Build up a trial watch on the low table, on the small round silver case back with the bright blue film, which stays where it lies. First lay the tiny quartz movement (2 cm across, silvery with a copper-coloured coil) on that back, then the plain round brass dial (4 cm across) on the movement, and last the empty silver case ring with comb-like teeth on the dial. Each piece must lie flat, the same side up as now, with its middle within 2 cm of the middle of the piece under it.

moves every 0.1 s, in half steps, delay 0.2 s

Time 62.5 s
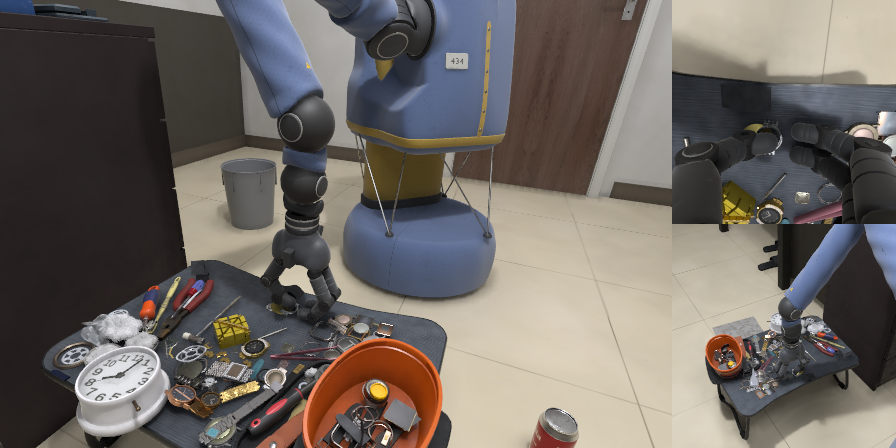C524 R485613406495600503591505459013t500481658i515517660m485517660e443434441

Rt500500501
R500500500500498502500
R500502498
R500496500500500500500
Rt500499501
hold
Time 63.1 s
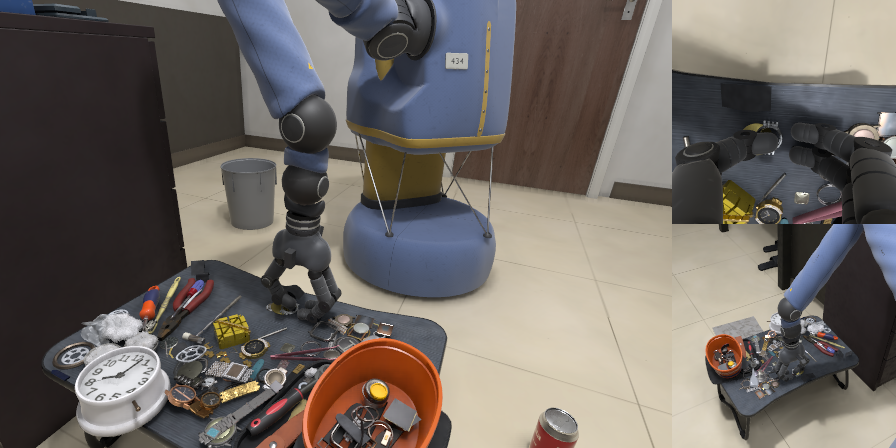C524 R485614405494600503591506460013t500482658i515517660m485517660e445434440

Rt500499500
hold
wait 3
R502500500
R502502500t500500499
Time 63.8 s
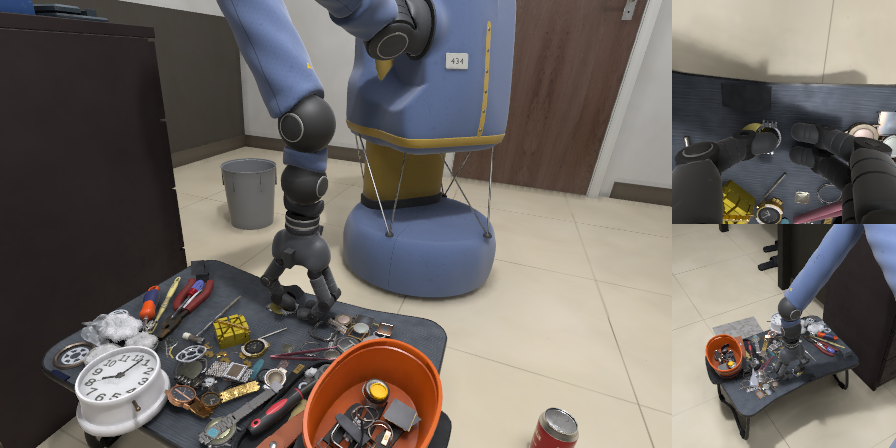C524 R485613405495600503591506460014t500481659i515517660m485517660e444434441

R500496500
hold
R500496502
Rt500500501
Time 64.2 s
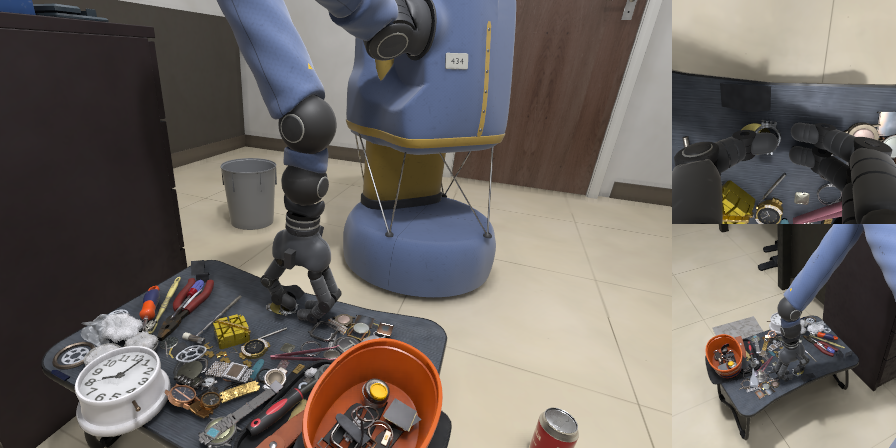C524 R485613405495600503591506460014t500481658i515517660m485517660e444434440

hold
hold
Rt500502500i500499500m500498500
Rt500505500i500495500m500495500
R502498500t500505500
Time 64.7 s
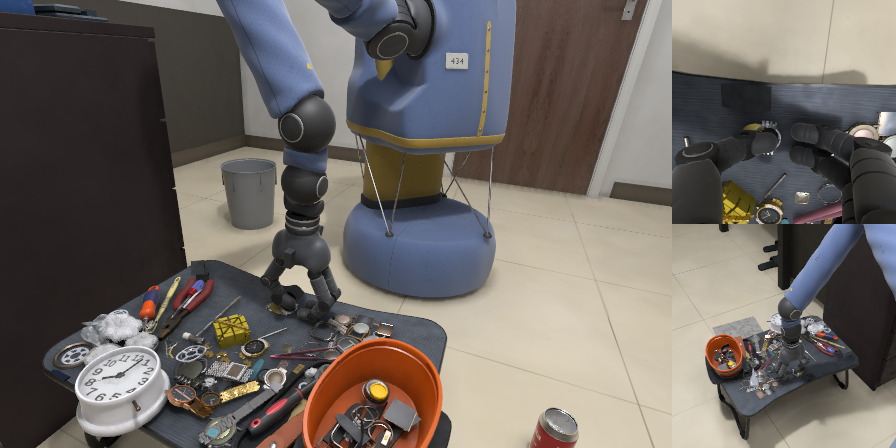C524 R485613406495600503591506460013t500481659i515517660m485517660e444434441

Rt500504500i500495500m500495500
Rt500504500i500495500m500495500
Ri500495500m500495500
Rt500498500i500495500m500495500
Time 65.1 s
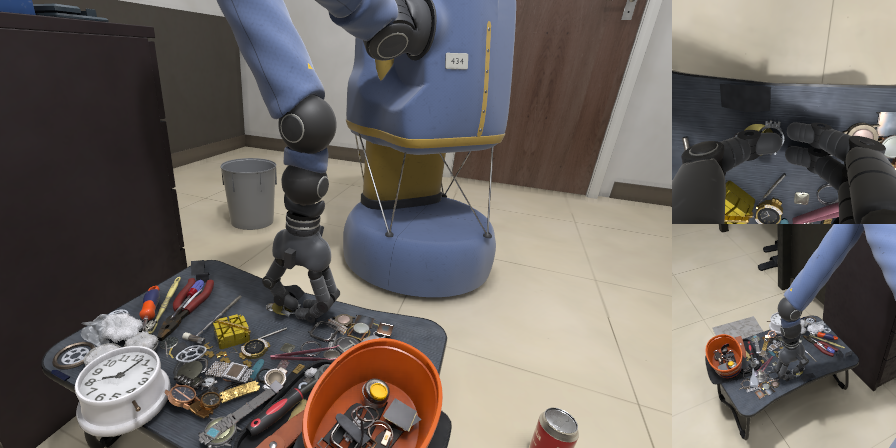C524 R485614405495600503591506460003t500486659i515512660m485512660e444434440

R500498500t500500499i500499499m500499499
R500500502t500503498i500498499m500498498
Rt500506498i500498499m500497498
Ri500498499
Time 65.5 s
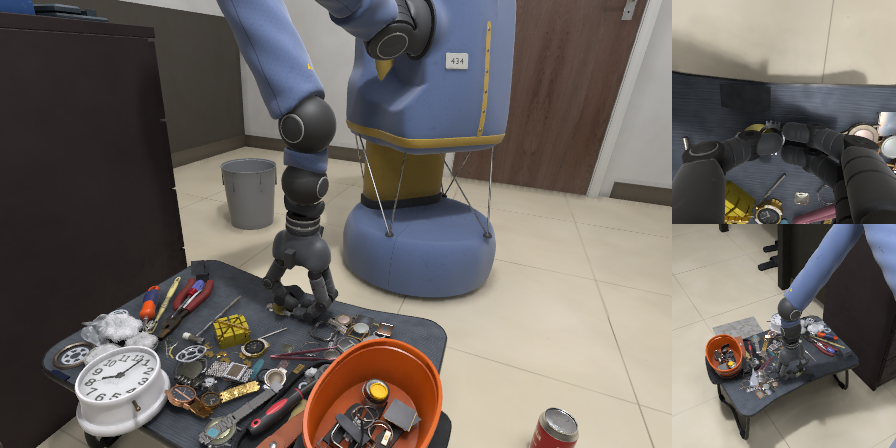C524 R485614405495600503591506460000t500488658i515508659m485508659e444435440

R500500500
Ri500497498
hold
hold
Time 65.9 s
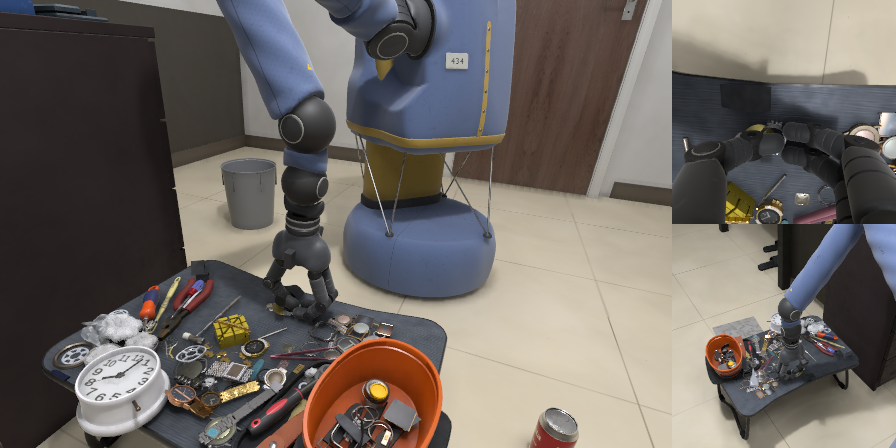C524 R485614406495600503591506460000t500489658i515508660m485508660e444435440

hold
hold
hold
hold
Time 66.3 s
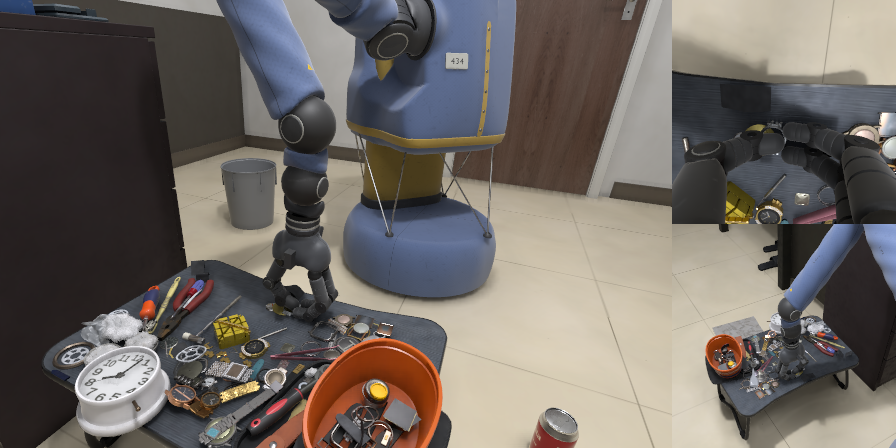C524 R485614406495600503591506460000t500489658i515508659m485508660e444435440

hold
hold
hold
hold
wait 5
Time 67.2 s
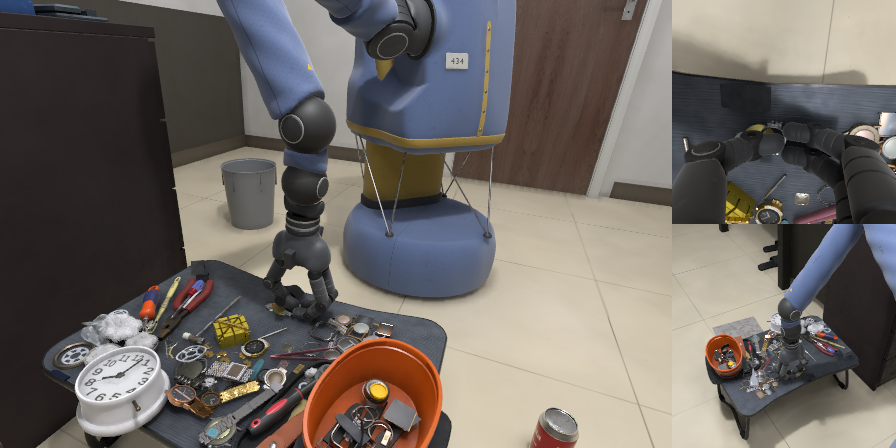C524 R485614406495600503591506460000t500489658i515508659m485508660e444435440

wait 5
R500496500
R502492500
R503486503t500503498
R505482503t500502499i500498499m500497499
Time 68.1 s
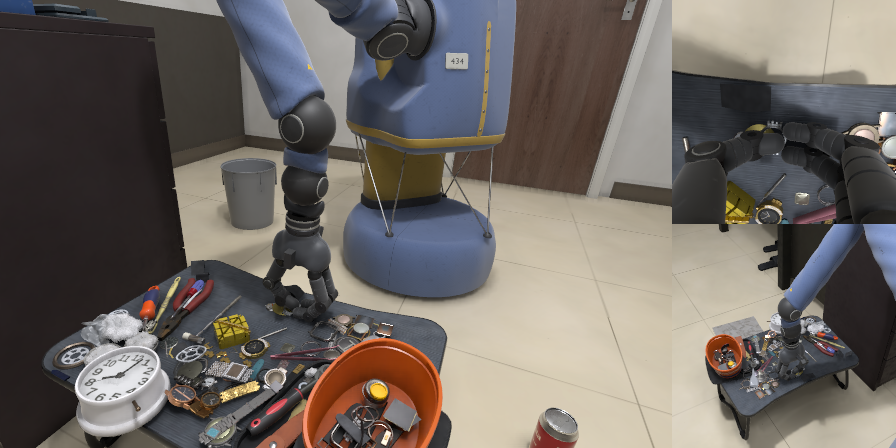C524 R485614405495600503591506460000t500489658i515508660m485508660e444434441

R515482508499500498500
R525486515499500496500
R532492519497500495500
R533496517
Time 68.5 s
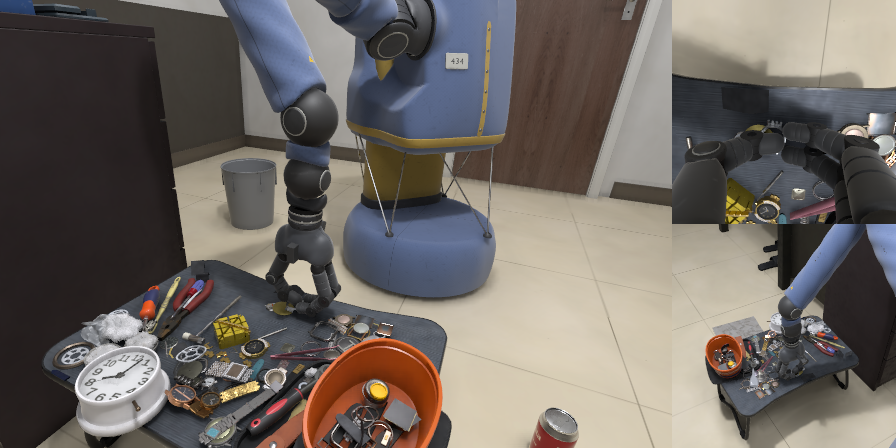C524 R487611407496600502591505460000t500489658i515508660m485508660e443433442

R529502516499500498500
R522506510499500496500
R513510507
R505510503499500498500
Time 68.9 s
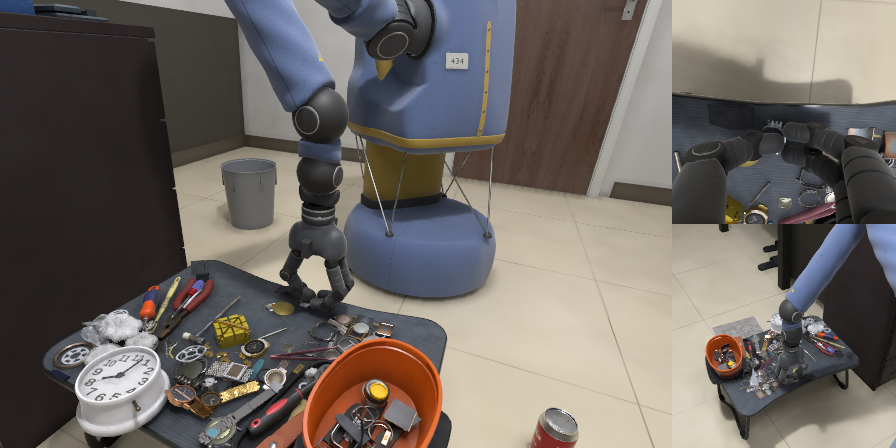C524 R494612410499600501591502459000t500489658i515508660m485508660e442434442

R501508502499500498500
R500504500
Re503504495
hold
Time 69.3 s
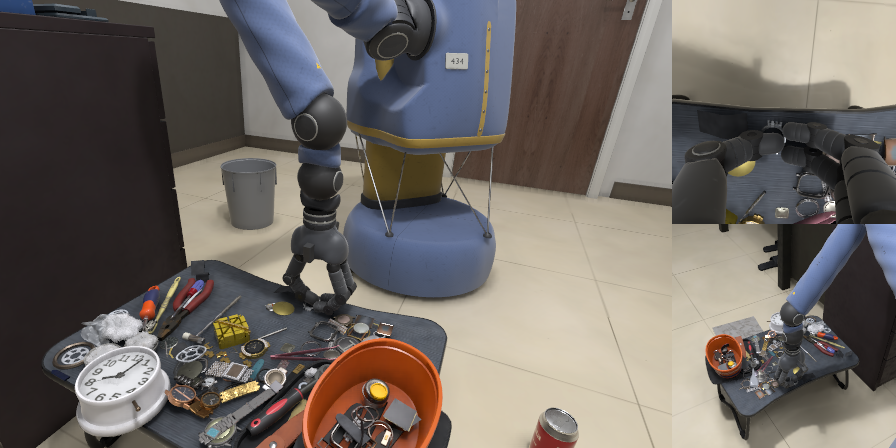C524 R495614410500600500591500459000t500489658i515508659m485508660e441437442

hold
hold
hold
Ri500499499m500498498
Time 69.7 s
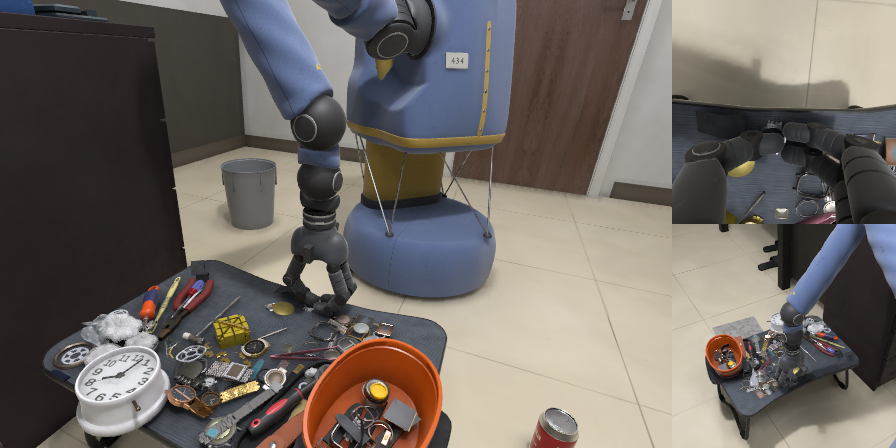C524 R495614410500600500591500459000t500489658i515508659m485508660e442436441

R502496500t500501500i500499500m500499500
R504494499t500499500i500501500m500501500
R504492499t500497500i500502500m500502500
R504490499t500496500i500504500m500504500
R502488500t500493500i500509500m500509500
R502482500
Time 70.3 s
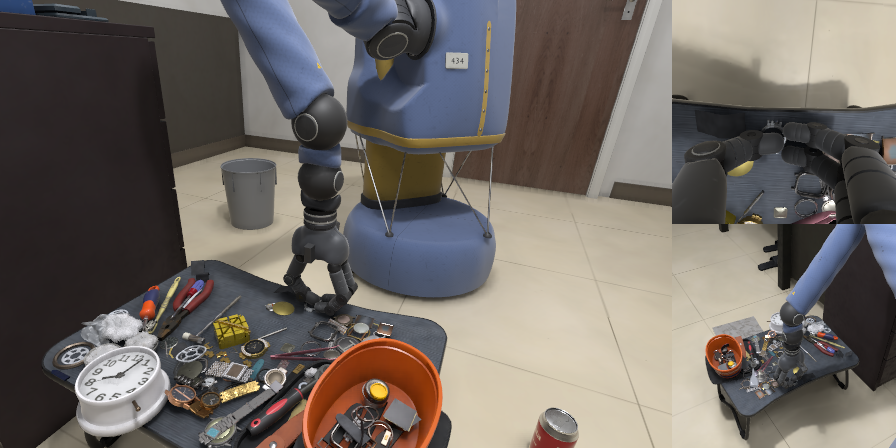C524 R495613410500600500591500459000t500487658i515509659m485509660e442435441

R500476502
R492462500
R480452497
R466450495
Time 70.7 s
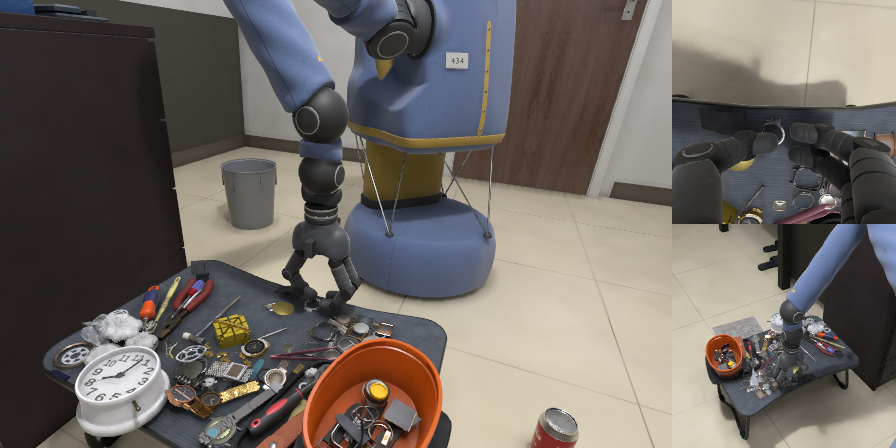C524 R495610410500600500591500459013t500481658i515517660m485517660e441432444

R458458495
R458470495e484482529
R465482499
R479490501500500502500
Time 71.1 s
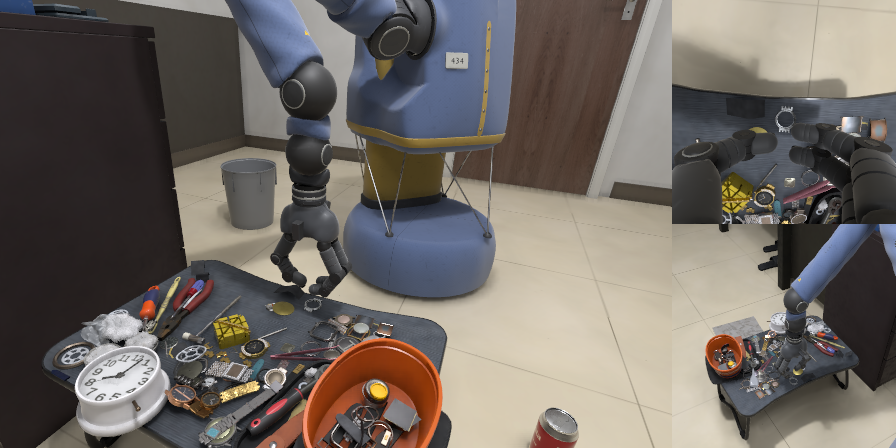C524 R489601409501600500591499460014t500481658i515517660m485517660e437428451

hold
hold
hold
Rt500497503i500503503m500503502
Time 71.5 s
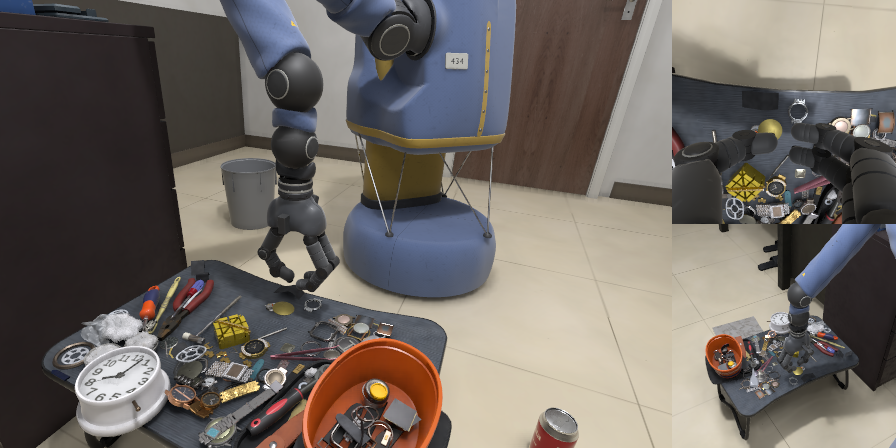C524 R485599409500600500591500460014t500481658i515517660m485517660e435426454

Rt500486512i500518514m500518513
Rt500459521i500545521m500545521
Rt500440516i500559515m500560515
Rt500445505i500553504m500553504
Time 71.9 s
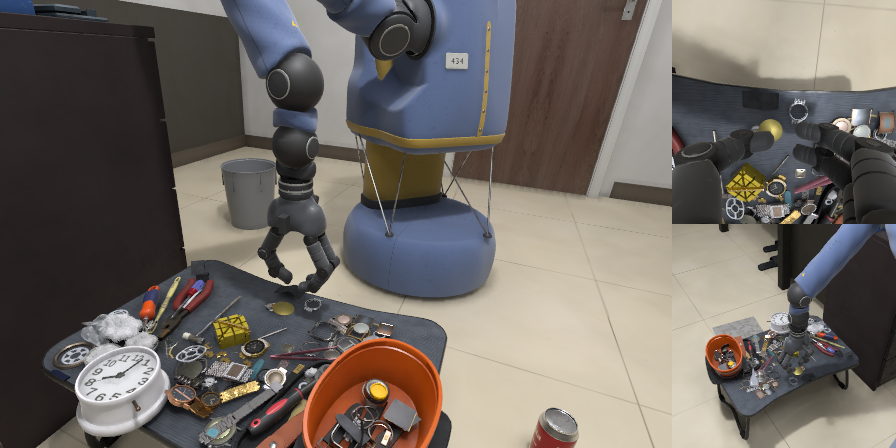C524 R485599409500600500591500459048t500465672i515536674m485536674e435426454

Rt500469498
Rt500485496i500515497m500514497
hold
Rt500496499
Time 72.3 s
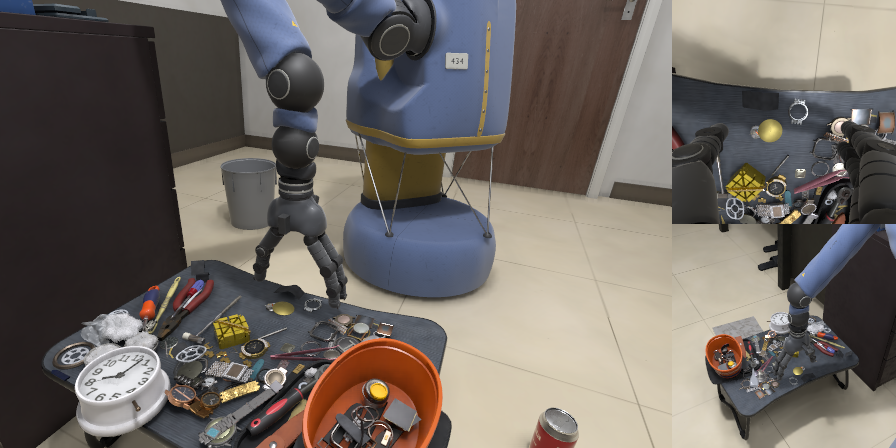C524 R485599409500600500591500459152t500412677i515588679m485588679e435426454

hold
Rm500501500
R500496500500492500500t500510500i500491500m500491500
R496496501500478502500t500513500i500488500m500488500
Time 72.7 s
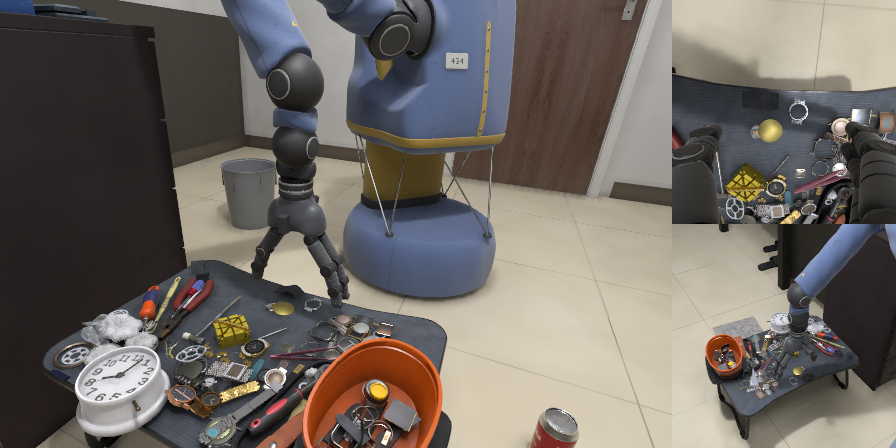C524 R485599409500600500591500459152t500407676i515590678m485590678e435426454

R494496500500466502500t500512500i500489500m500489500
R494498500500462502500t500509500i500489500m500489500
R494498500501462502500t500507500i500489500m500489500
R494496500501462502500t500506500i500489500m500489500e520490485
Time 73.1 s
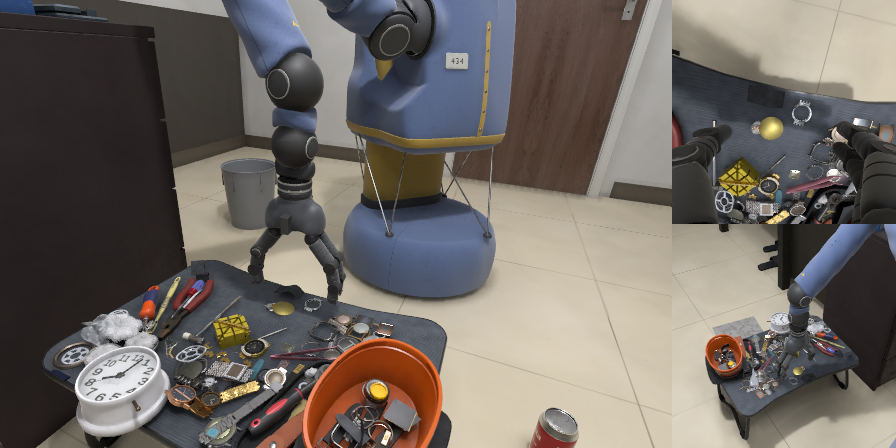C524 R484599408499600500598501479132t500422677i515576678m485576678e437424453

R494496500501462502500t500506500i500489500m500489500
R495496503500462502500t500506500i500489500m500489500
R493498502500462502500t500507500i500489500m500489500
R494496500501462502500t500508500i500489500m500489500
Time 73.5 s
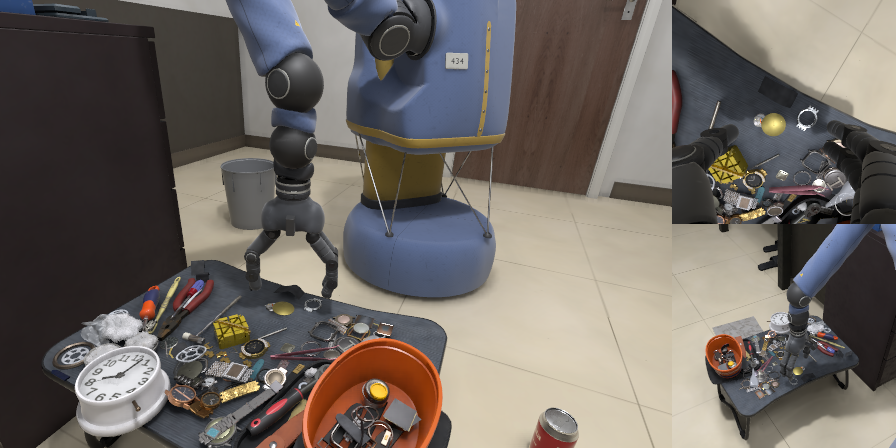C524 R482600408498600501600502503112t500429677i515564678m485564678e440421451

R494496500501462502500t500509500i500489500m500489500e518492486
R496498501501462502500t500509500i500488500m500488500
R494498500501462502500t500509500i500488500m500488500
R494500500502464500500t500509500i500488500m500488500
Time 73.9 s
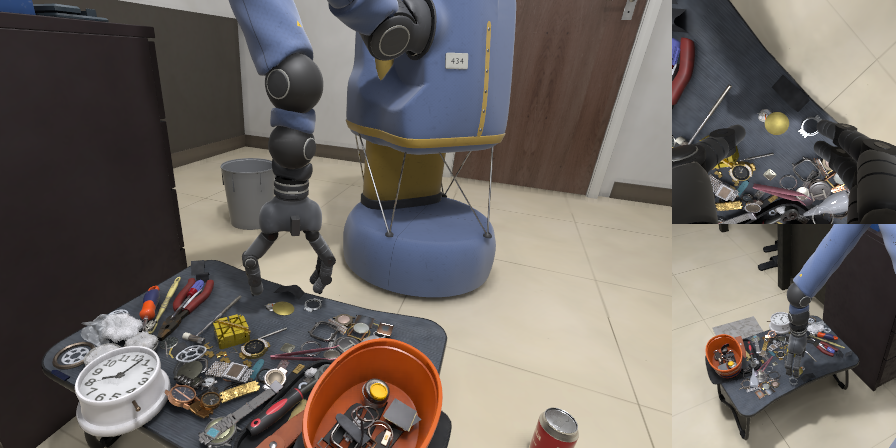C524 R481600408496600501594503534086t500440677i515549678m485549678e445418449

R493500502502464500500t500509500i500488500m500488500e515496489
R493500502501462502500t500511500i500488500m500488500
R494500500501462502500t500511500i500487500m500487500
R496500499501462502500t500512500i500488500m500488500
